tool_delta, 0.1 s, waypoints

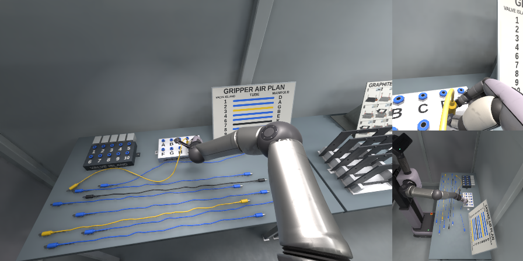R -39 606 494, -51 78 36, 55 -2 83, 2, tips 12 29 104, 13 51 106, 5 37 53, -8 36 47. Base. Camera 676, 0 72 70, 100 0 0

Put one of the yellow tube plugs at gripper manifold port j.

R500501501501502501498t502507498i501492498m500500502r500499502 B501500499
